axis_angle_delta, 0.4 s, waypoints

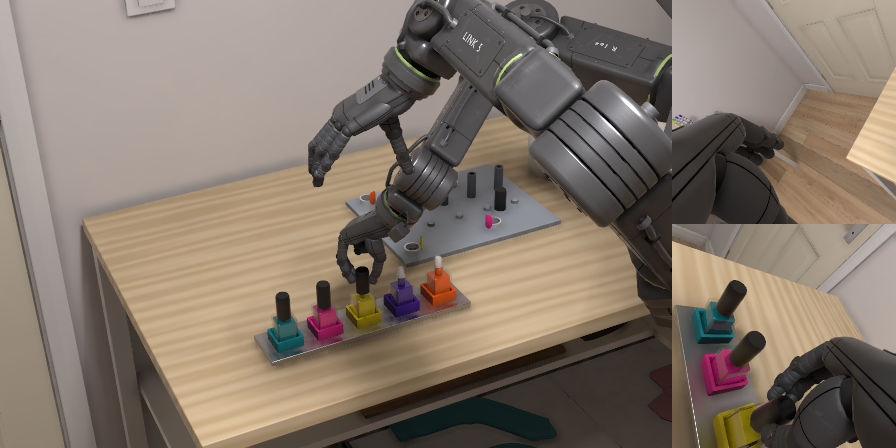R 541 -40 86, 0 0 -100, 100 -9 0, 16, tips 11 24 104, 21 52 105, 6 52 105, -8 35 48, -18 34 43. L 433 218 412, 0 0 -100, -93 -38 0, 81, tips 13 10 103, 18 -89 104, 3 -90 105, -11 -90 102, -24 -88 86. Base. Camera 34 1256 993, 33 -80 -51, -93 -36 -4

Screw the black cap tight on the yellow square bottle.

right position: -0.1 -0.2 -0.3; rotation: -0.01 0.01 1.00 48.8; gripper: 2.5; thumb: 0.0 -0.3 0.0; index: 0.0 0.4 0.0; middle: 0.0 0.4 0.0; ring: 0.0 0.0 0.0; little: 0.0 -0.1 0.0
left position: 0.0 -0.2 0.1; rotation: 0.96 -0.27 -0.11 0.1
base: 0.0 0.0 0.0
